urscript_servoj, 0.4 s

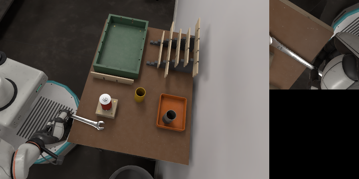R joints 28 14 131 17 79 9, 413 47 1, -6 98 -16, 1 -16 -99, 0, tips 25 57 153, 26 77 156, 9 62 96, -14 57 85, -30 57 77. Torso joints 390. Camera 701 -68 772, -8 39 -92, 93 36 7
servoj([0.4923, 0.2475, 2.2859, 0.2969, 1.3873, 0.1620])
rq_move(255)
set_thumb([0.025, 0.057, 0.153])
set_index([0.026, 0.077, 0.156])
set_middle([0.009, 0.062, 0.096])
set_ring([-0.014, 0.057, 0.085])
set_little([-0.030, 0.057, 0.077])
set_torso([0.390])

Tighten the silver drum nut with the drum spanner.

servoj([0.4915, 0.2389, 2.2845, 0.2924, 1.3951, 0.1655])
set_thumb([0.029, 0.079, 0.141])
set_index([0.031, 0.055, 0.142])
set_middle([0.009, 0.062, 0.090])
set_ring([-0.015, 0.059, 0.080])
set_little([-0.030, 0.058, 0.074])
